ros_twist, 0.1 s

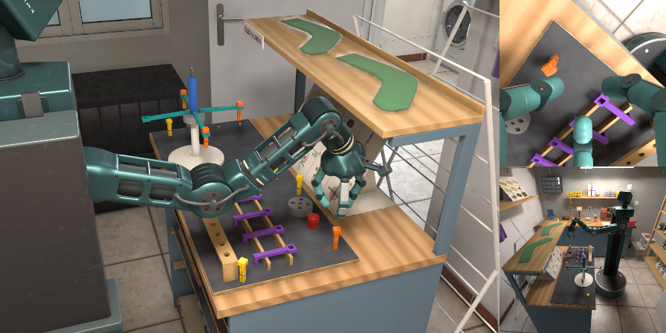R 37 -614 179, 0 1 -100, -19 98 0, 40, tips 0 -28 153, 24 14 152, -24 14 153. Base. Camera -798 -125 834, 82 -27 -51, -31 -95 1

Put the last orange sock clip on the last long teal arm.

twist: {linear: {x: 0.099, y: -0.074, z: -0.156}, angular: {x: -0.01, y: 0.02, z: 0.10}}
gripper: {position: 0.040}
thumb: {thumb_x: 0.000, thumb_y: 0.000, thumb_z: 0.000}
index: {index_x: 0.000, index_y: 0.000, index_z: 0.000}
middle: {middle_x: 0.000, middle_y: 0.000, middle_z: 0.000}
cmd_vel: {linear: {x: 0.000, y: 0.000}, angular: {z: 0.00}}
